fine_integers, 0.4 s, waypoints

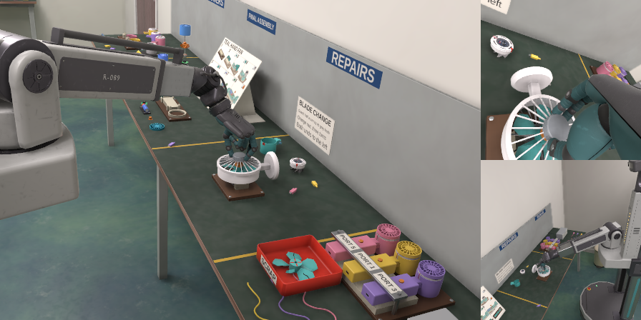R 662 92 107, 0 0 -100, 54 -84 0, 30, tips 11 25 121, 24 68 123, 6 71 123, -8 28 64, -17 31 56. Base. Camera -156 -884 712, 58 69 -44, 78 -62 7
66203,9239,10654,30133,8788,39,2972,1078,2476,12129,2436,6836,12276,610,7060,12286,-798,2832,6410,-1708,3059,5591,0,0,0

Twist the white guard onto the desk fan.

66122,9205,10721,30508,7322,-124,1467,2338,6463,10136,2074,4726,11662,581,4928,11445,-818,2855,6358,-1656,3069,5733,-16,5,1
